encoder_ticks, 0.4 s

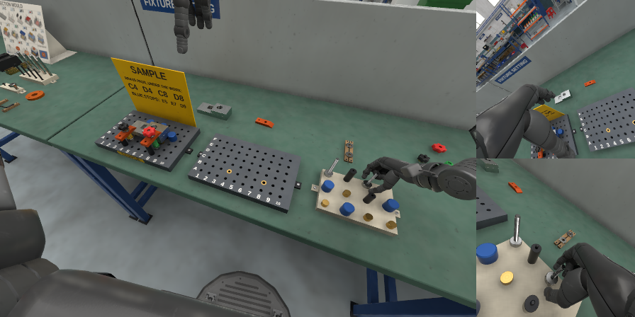R joints 98 72 -121 104 80 -27 32, 470 -319 34, -4 24 -97, 98 18 0, 23, tips 15 20 124, 15 73 126, 6 43 75, -10 40 66, -21 39 59. L joints 120 42 -72 103 87 -104 60, 429 165 429, 0 0 -100, -100 0 0, 96, tips 15 12 123, 21 -106 124, 4 -106 125, -13 -107 122, -28 -104 102. Torso joints 338. Base. Head 12 50. Camera 74 15 545, 62 13 -77, 20 -98 0
3162,2865,674,3233,2953,1740,2410,23,15,20,124,15,73,126,6,43,75,-10,40,66,-21,39,59,3416,2521,1224,3221,3042,869,2734,96,15,12,123,21,-106,124,4,-106,125,-13,-107,122,-28,-104,102,338,0,0,2048,2182,2615

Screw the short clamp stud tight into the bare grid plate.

3153,2862,673,3228,2947,1750,2413,23,15,21,124,15,73,126,6,43,75,-10,40,67,-21,39,59,3416,2521,1224,3220,3041,869,2734,96,15,12,123,21,-106,124,4,-106,125,-13,-107,122,-28,-104,102,338,0,0,2048,2180,2614
